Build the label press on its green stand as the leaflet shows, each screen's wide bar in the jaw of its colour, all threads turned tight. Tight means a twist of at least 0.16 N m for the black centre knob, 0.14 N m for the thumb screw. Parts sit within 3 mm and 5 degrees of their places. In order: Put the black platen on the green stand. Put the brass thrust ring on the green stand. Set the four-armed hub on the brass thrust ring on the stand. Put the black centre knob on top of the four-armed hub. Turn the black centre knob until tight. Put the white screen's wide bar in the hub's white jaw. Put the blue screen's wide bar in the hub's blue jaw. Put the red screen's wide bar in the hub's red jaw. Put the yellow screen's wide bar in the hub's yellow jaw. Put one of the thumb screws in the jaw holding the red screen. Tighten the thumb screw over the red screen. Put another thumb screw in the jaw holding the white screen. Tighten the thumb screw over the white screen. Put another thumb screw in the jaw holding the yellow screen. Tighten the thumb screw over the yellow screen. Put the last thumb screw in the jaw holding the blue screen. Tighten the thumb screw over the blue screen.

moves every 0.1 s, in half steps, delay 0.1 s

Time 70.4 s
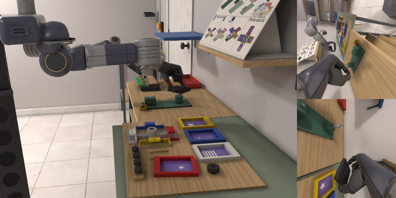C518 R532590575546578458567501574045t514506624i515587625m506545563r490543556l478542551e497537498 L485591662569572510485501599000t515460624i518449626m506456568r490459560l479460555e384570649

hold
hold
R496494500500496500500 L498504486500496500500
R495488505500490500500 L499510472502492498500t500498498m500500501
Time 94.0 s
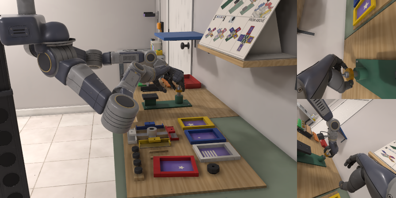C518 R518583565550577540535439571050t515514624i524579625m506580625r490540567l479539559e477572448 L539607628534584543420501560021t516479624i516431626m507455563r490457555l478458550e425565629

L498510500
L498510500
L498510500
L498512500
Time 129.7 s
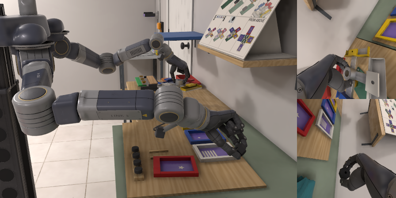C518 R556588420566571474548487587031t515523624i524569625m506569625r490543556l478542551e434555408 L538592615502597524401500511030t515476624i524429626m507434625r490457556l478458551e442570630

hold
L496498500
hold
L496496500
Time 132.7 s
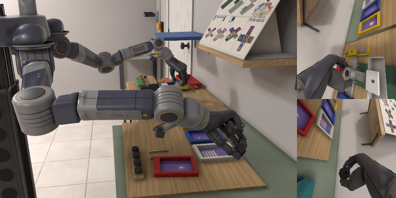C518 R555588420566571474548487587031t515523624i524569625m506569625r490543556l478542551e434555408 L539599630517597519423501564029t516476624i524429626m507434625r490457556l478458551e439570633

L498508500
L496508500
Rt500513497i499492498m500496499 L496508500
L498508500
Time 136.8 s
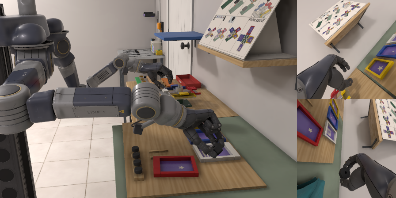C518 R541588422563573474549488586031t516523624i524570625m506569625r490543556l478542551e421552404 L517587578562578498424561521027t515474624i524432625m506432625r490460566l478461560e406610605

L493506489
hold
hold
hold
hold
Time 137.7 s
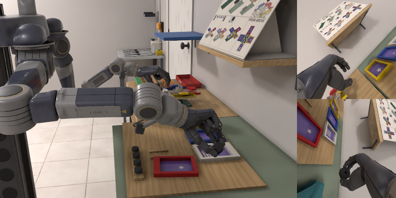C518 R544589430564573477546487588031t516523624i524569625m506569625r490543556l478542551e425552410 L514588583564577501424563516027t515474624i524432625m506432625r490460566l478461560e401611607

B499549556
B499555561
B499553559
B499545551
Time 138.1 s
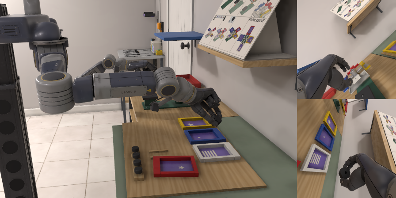C518 R554588485567573488530489595031t516523624i524570625m506569625r490543556l478542551e440551441 L497589631563577511422563502027t515474624i524432625m506432625r490460566l478461560e382611631

B499533538
B500517521
B502507510
B506511515
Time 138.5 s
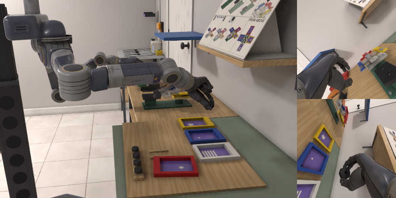C518 R555588508568573493522489597031t516523624i524570625m506569625r490543556l478542551e445552456 L487588648562577516423563496027t515474624i524432625m506432625r490460566l478461560e373611641

B511525530
B515539546
B518549557
L492502513 B520555565
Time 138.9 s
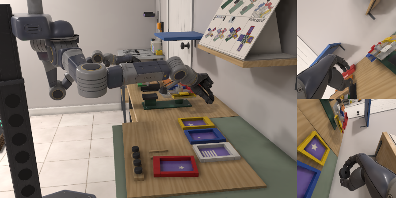C518 R560588547568573502510488599031t516523624i524570625m506569625r490543556l478542551e457551481 L475588677559577524423563486027t515474624i524432625m506432625r490460566l478461560e361611656

B521557568
Rt501512497i498491498 B521556566
B519551561
B516544554
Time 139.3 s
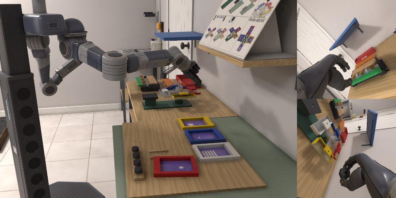C518 R556588610566573515490488599031t515523624i523569625m506569625r490543556l478542551e468552525 L446588721553577535428563472027t515474624i524432625m506432625r490460566l478461560e340612677

B513535543
B509523528
B504510512
hold
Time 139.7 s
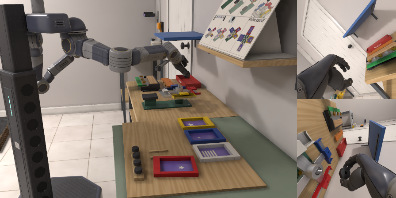C518 R548588639565573521481489598031t515523624i523569625m506569625r490543556l478542551e470551546 L429589739550577539431563465027t515474624i524432625m506432625r490460566l478461560e328612685

hold
hold
hold
hold
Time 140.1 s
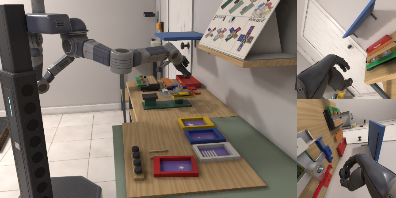C518 R550588636565573521481488598031t515523624i523569625m506569625r490543556l478542551e470552545 L431588737550577540430563465027t515474624i524432625m506432625r490460566l478461560e329611685

hold
hold
hold
hold
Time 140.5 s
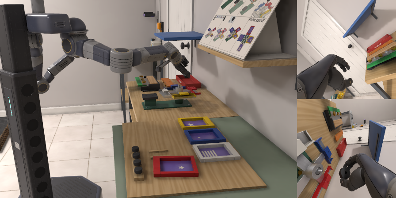C518 R550588637565573521481488598031t515523624i523569625m506569625r490543556l478542551e470552545 L431588738550577540430563465027t515474624i524432625m506432625r490460566l478461560e329611685

R496498498498500502500
R494498497497500508500
R491500491496500515500
R490502487494500521500
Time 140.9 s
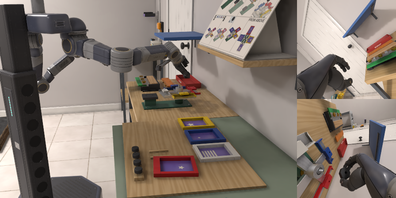C518 R549589636560577520482489598031t515523624i523569625m506569625r490543556l478542551e471550546 L431588738550577540431563465027t515474624i524432625m506432625r490460566l478461560e329611685

R488504485491502527500
R486506484489502529500
R486506482490500531500
R486506482490500531500e514476518
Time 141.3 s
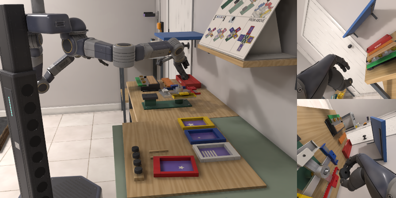C518 R546591632542590514485492599031t515523624i523569625m506569625r490543556l478542551e473546549 L431588738550577540431563465027t515474624i524432625m506432625r490460566l478461560e329611685

R486504484489502529500e519474524
R486506484489502529500e515482522
R486506484492500531500e520490530
R486506482490500531500e520490532
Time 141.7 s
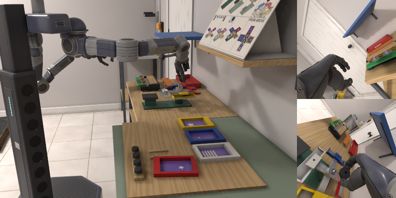C518 R542593628520598507487496599031t515523624i523569625m506569625r490543556l478542551e477542554 L431588738550577540431563465027t515474624i524432625m506432625r490460566l478461560e329611685

R488504483489502529500e518492532
R488504487493502525500e518494528
R491504491496500517500
R493502493495500509500
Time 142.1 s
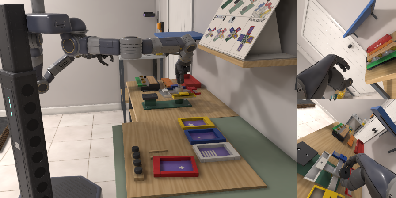C518 R540594625502600501488499599031t515523624i523569625m506569625r490543556l478542551e480540559 L431588738550577540430563465027t515474624i524432625m506432625r490460566l478461560e329612685

R496500497497500504500
hold
Rt500512497i499492498m500495498
hold
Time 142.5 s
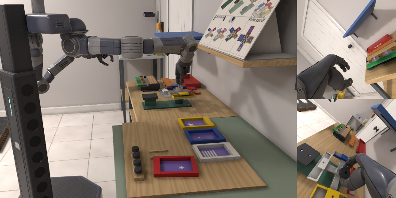C518 R540595625500600500488500599031t515523624i523569625m506569625r490543556l478542551e480540560 L431588738550577540431563465027t515474624i524432625m506432625r490460566l478461560e329612685

hold
R497498504
R495498509500498500500
R495500511
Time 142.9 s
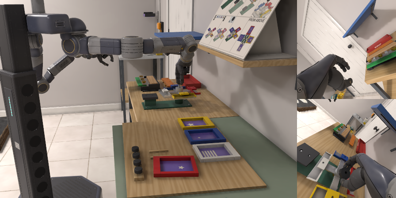C518 R539595625500600500487500599031t514523624i523569625m506568625r490543556l478542551e481540561 L431588738550577540430563465027t515474624i524432625m506432625r490460566l478461560e329612685

R495500511502498500500
R495502511
R495502511
R495504509500498498500t502513498
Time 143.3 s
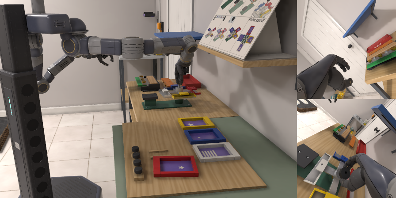C518 R539596628500600501486499599031t514523624i523569625m506568625r490543556l478542551e481541562 L431588738550577540430563465027t515474624i524432625m506432625r490460566l478461560e329612685

R495506505
R496508500
R498508498
R498508498
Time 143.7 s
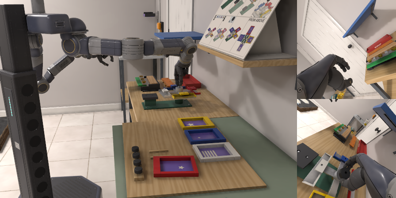C518 R539598629500600500486500599031t515523624i523569625m506569625r490543556l478542551e481542562 L431588738550577540431563465027t515474624i524432625m506432625r490460566l478461560e329612685

R498510498
R498508498
R498504498
hold
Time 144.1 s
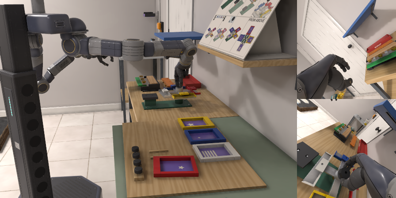C518 R539599629500600501486500599031t515523624i523570625m506569625r490543556l478542551e481543562 L431588738550577540431563465027t515474624i524432625m506432625r490460566l478461560e329612685

hold
hold
Re500518504
Re500530504 Le500498500
Re501532506
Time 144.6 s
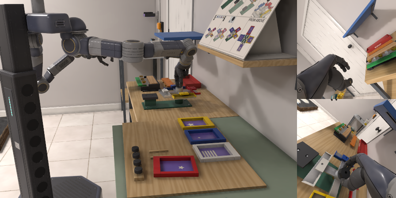C518 R539599629500600501486499599031t515523624i523570625m506569625r490543556l478542551e481547562 L431588738550577540430563465027t515474624i524432625m506432625r490460566l478461560e329611685

R496498498500502500500e498534504
R496500498500532500500e483536476
R498500498500574500500
R498498498500592500500t503512498
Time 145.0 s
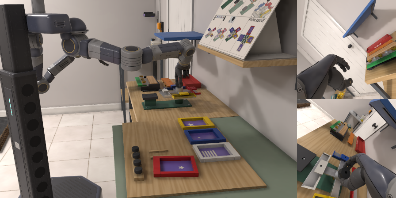C518 R539600628500600500512500599031t514524624i524570625m506569625r490543556l478542551e477553556 L431588738550577540430563465027t515474624i524432625m506432625r490460566l478461560e329612685

R496498498500588500500
R496498500500582500500
R496498500502576498500e491454479
R496498500502572498500e503438496
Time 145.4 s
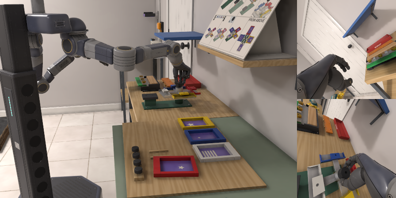C518 R539600628500600500567500574031t515523624i524570625m506569625r490543556l478542551e473547548 L431588738550577540430563465027t515474624i524432625m506432625r490460566l478461560e329611685

R496498500500572500500
R496500502500576502500
R496500502500580500500
R496498502500584498500e530478547
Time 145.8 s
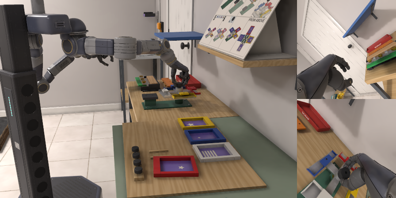C518 R539600628500600499596500527031t514523625i523569625m506569625r490543556l478542551e476539552 L431588738550577540430563465027t515474624i524432625m506432625r490460566l478461560e329612686

R498500502500594500500
R498500502502604500500e543496585
R498498502500610500500t504513497
R498500502500606500500t504510498i499494499m500496499e534512601
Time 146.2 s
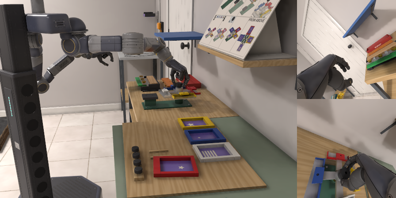C518 R539600628500600500589500455031t514522625i523569625m506568625r490543556l478542551e484537568 L431588738550577540431563465027t515474624i524432625m506432625r490460566l478461560e329611685

R498500502500568500500t501504500i500498500m500499500
R498498502498526500500t501500500i500501500m500501500
R498498502500494500500t501498500i500503500m500502500
R498500502500470502500t501497500i500504500m500504500
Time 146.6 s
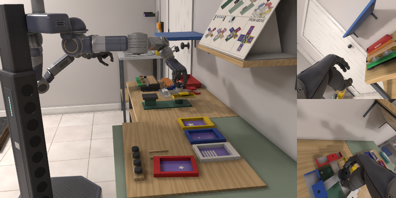C518 R539600628501600499574499432035t513520625i523570625m506570625r490543556l478542551e486538576 L431588738550577540431563465027t515474624i524432625m506432625r490460566l478461560e329611685

R498500500500438502500t501496500i500505500m500504500e483490444
R496500500500410500500t501495500i500505500m500506500r500500503l500498504
R494498499500398500500t501497500i500504500r500499504l500499503e463496410
R494498499500396500500t501499500r500498507l501498506
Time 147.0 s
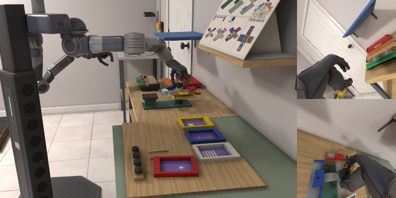C518 R539600629500600499599500485045t514516625i523576625m506576625r490542558l478541554e481537561 L431588738550577540431563465027t515474624i524432625m506432625r490460566l478461560e329612685

R496498498502404500500r500499504l500500503e462498432
R498498500502412502500r500501504l500500503
R500496500502418500500r500500502l500500502e476510465
R498496500502424500500r500500502
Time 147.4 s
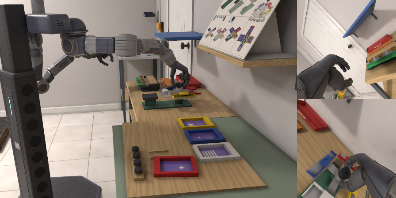C518 R539600629500600499586500550046t515516625i523577625m506577625r490542564l478540558e474538549 L431588738550577540431563465027t515474624i524432625m506432625r490460566l478461560e329612685

R498498498502428500500
R498498498500426500500r500499501l501500501
R500498498500422498500r500499501
R498498500500420498500t500503500i500498500m500498500r500499501l501499501e517566538
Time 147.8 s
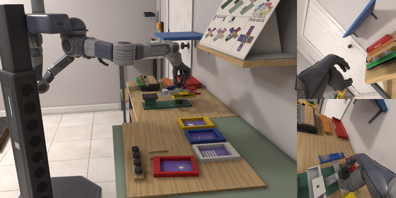C518 R539600628500600500547500588046t515516625i523577625m506577625r490541565l479540559e474548549 L431588738550577540430563465027t515474624i524432625m506432625r490460566l478461560e329611685

R498500500500412500500t500506500i500496500m500495500
R498500498500404500500i500496500
R496498500500430498500t500505500i500496500m500495500
R496496500500470498500t500505500i500496500m500495500
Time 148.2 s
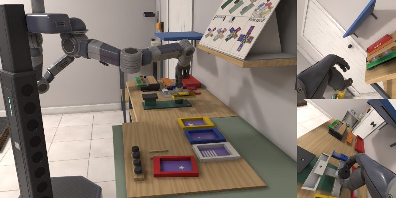C518 R539600629500600501488499599036t515521625i523572625m506572625r490540566l479539560e480554562 L431588738550577540430563465027t515474624i524432625m506432625r490460566l478461560e329611685

Rt500500499i500496500m500495500
Ri500499500m500499500
Rt500506499i500498500m500498499
Rt501511498i500496499m500496498r500500498l500500498
hold
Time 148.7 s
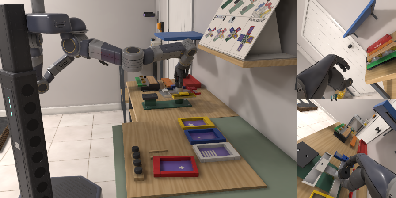C518 R539600629500600501486499599033t515523624i524571626m506571626r490540566l479539559e481554563 L431588738550577540431563465027t515474624i524432625m506432625r490460566l478461560e329611685

Rt500503499i500500499m500500499l500500499
R496498500t500495500i500506500m500506500r500500501l500500501
Rt500491500i500508500m500508500r500500502l500500502
Rt500490500m500508500
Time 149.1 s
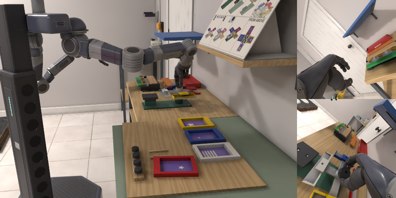C518 R539600628500600500486500599038t515521624i524574625m506574625r490540565l479539559e481554563 L431588738550577540430563465027t515474624i524432625m506432625r490460566l478461560e329611685

Rt500494500m500504500
hold
hold
R498498498
R496498497
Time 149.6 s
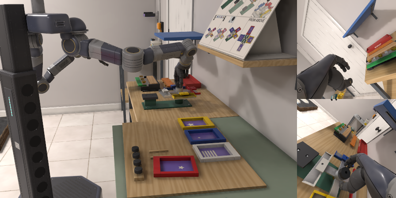C518 R539600628500600501486500599051t515514624i524579625m506580625r490540566l479539560e481554563 L431588738550577540430563465027t515474624i524432625m506432625r490460566l478461560e329611685

R496498497t500506500i500495500m500495500
hold
Ri500495500m500495500
Rt500504500i500495500m500495500
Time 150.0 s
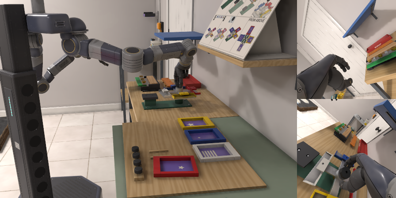C518 R539600628500600501486500599042t515518624i524575625m506575625r490540566l479539560e480554563 L431588738550577540430563465027t515474624i524432625m506432625r490460566l478461560e329611685

Ri500495500m500495500
Rt500503500i500495500m501500500
Rt500503500i500501500m500501500
Rt500503501
